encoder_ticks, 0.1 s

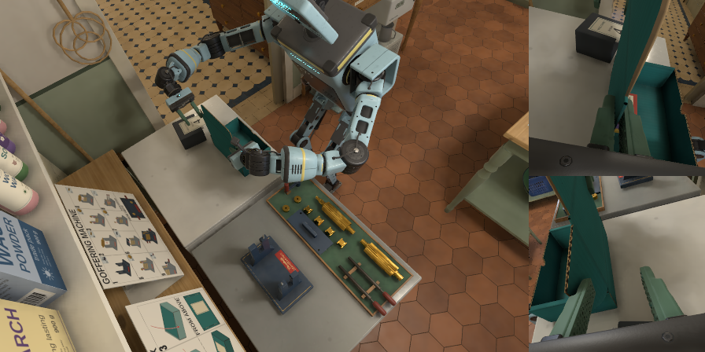R joints 104 37 -64 63 -52 76 -69, 638 -163 168, 1 87 -50, 100 -1 0, 51. L joints 107 36 -73 77 -50 62 -62, 604 79 169, 0 -87 -49, -100 1 -1, 7. Torso joints 396. Base. Camera 877 752 1108, -26 -45 -85, -78 62 -9
3237,2467,1315,2761,1456,2917,1263,51,3267,2462,1214,2922,1477,2757,1339,7,396,0,0,2048

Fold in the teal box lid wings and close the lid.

3218,2510,1309,2868,1456,2870,1305,52,3266,2462,1213,2920,1476,2754,1341,0,396,0,0,2048
